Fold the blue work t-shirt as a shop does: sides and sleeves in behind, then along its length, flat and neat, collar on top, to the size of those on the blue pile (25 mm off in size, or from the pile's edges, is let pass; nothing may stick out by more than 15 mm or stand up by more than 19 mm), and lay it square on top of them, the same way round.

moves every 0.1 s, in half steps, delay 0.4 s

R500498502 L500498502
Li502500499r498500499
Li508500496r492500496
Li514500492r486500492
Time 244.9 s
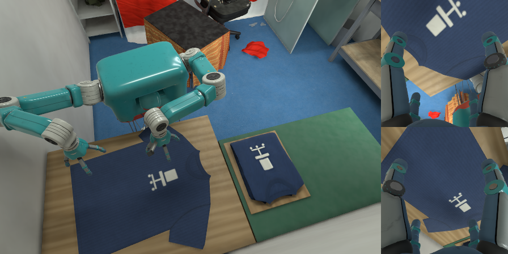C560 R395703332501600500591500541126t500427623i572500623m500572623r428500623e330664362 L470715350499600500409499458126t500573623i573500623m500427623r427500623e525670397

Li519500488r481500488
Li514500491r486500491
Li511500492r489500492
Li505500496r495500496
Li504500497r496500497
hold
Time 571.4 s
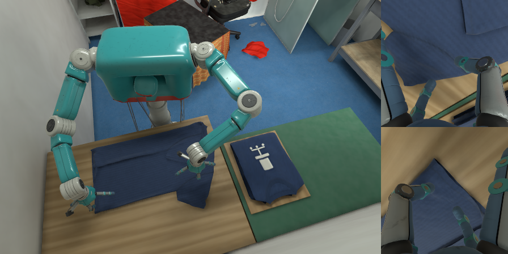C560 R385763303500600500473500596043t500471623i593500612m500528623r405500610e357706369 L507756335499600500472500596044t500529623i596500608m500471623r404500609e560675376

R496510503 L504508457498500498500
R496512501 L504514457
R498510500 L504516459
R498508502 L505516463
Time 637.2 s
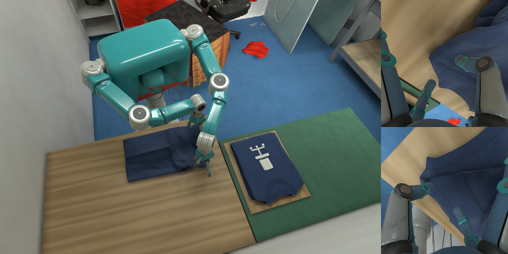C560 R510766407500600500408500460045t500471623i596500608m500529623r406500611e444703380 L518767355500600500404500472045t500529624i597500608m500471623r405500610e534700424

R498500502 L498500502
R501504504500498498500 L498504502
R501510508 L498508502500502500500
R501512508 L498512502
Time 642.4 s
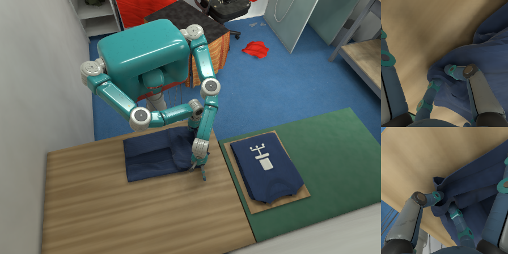C560 R508778409501600499409500459007t500490624i596500608m500511623r404500609e442709381 L513779354500600499404500472001t500508621i595500610m500493622r407500611e525707423

Ri495500504r505500504 Li494500504r504500503
Ri494500504r506500504 Li494500504
Ri494500504r506500504 Li494500504r503500502
Ri494500503r505500503 Li494500503r501500501
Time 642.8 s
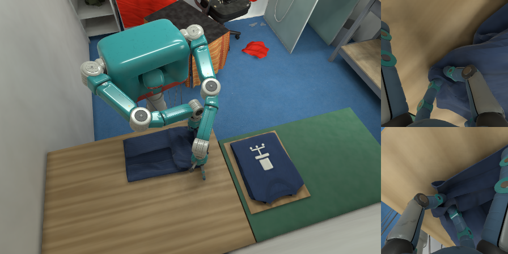C560 R508779409500600499409500459000t500494622i591500613m500508621r409500613e442709381 L513779354500600499404500472000t500507621i590500614m500493622r412500615e525707423

R498498502i494500503r505500503 L498498502i495500503
R498494502i494500503 L498494502500500502500i496500502
R496486501i495500503r503500502 L498490502i496500502
R494480501i496500502 L498484502i497500501
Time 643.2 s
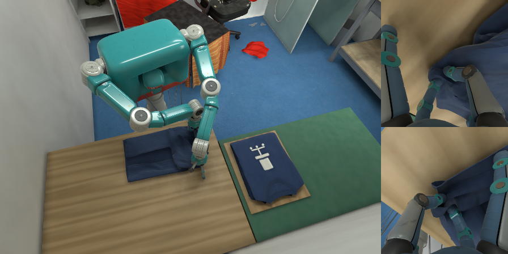C560 R508779409500600499409500459000t500494622i584500617m500508621r416500618e442709381 L513779354500600499404500472000t500507621i583500618m500493622r415500618e525707423

R494472501502500498500i497500502 L496476501500500502500
R492466501 L492470501499500504500i498500501
R488462500r499500499 L492464501499500504500
R486458498500502500500 L492460501499500504500
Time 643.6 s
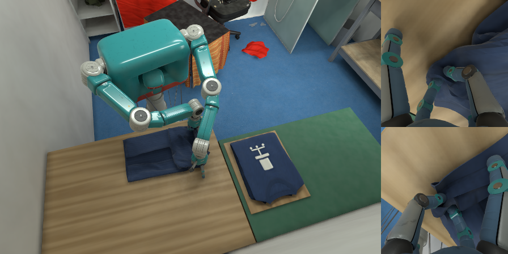C560 R507777408500600499409500459000t500494622i578500621m500508621r420500620e442709380 L513778354499600500404499472000t500507621i578500621m500493622r416500618e526707423

R482454499502502498500r499500499 L486460500499500504500
R479454497502502498500r502500501 L484460500499500504500
R477456497 L484460498499500506500
R475458498502502500500r503500501 L484462498499500506500
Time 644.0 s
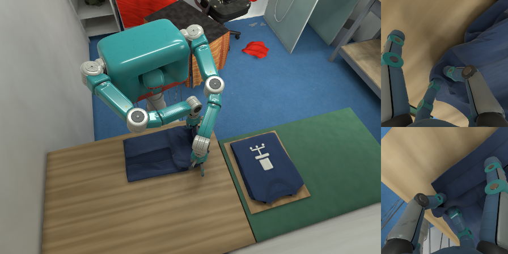C560 R505770408501600500409501459000t500494622i576500622m500508621r420500620e440705377 L512772353497600499404496472000t500507621i576500622m500493622r416500618e529704423

R473460498502500498500 L482464499499500506500
R471460496501500496500 L480464499499500506500
R469462495r502500501 L475466498499500508500
R465462495502502498500 L471468496498498510500
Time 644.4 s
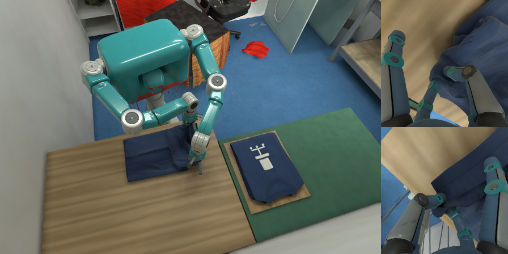C560 R501761407503600501408503460000t500494622i576500622m500508621r421500621e437700372 L508764353492600498404492472000t500507621i575500622m500493622r416500618e531700423

R461464494501502496500 L469468497497498509500
R459466494501502496500 L469468497497498509500
R457470494 L465472495498500510500
R456472492502500498500 L463474495498500510500
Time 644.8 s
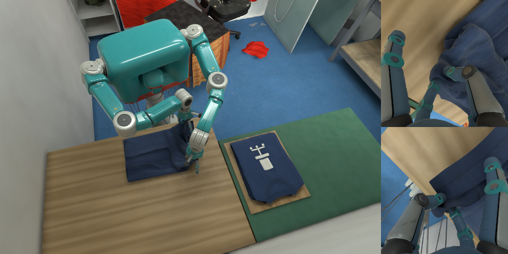C560 R494753406505600502408506460000t500494622i576500622m500508621r424500621e431696366 L503756352487599497405486472000t500507621i575500622m500493622r416500618e532697423

R456476492501500496500 L465478495497498509500
R454480493501502496500 L465482495497498509500
R455484495503502495500 L465484495498500510500
R457484494 L463486495498500510500
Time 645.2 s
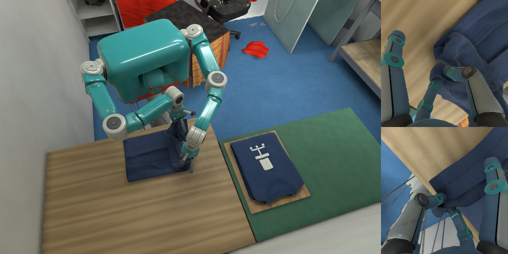C560 R485746404508600502408508462000t500494622i576500622m500508621r425500622e423693361 L496750351480598495406479472000t500507621i575500622m500494622r416500618e531695422

R456486492501502496500 L465488495498498510500
R459488494501502496500 L467488495498498510500
R463492495501500496500 L469490497497498509500
R469494497502500498500 L473492498497500507500
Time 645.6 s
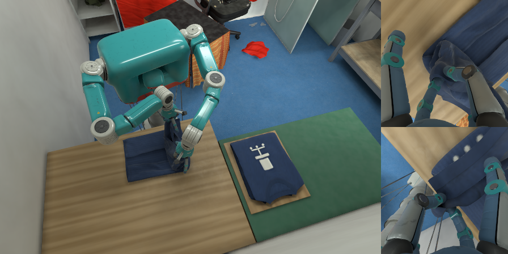C560 R476742402512599504408513463000t500494622i576500622m500508621r425500622e413692356 L488747349473596493408472471000t500507621i575500622m500494622r416500618e528694421

R475494498502500498500 L479494497499500504500
R481496497 L484496498499500504500
R486496498 L488496500
R492496501 L494498501
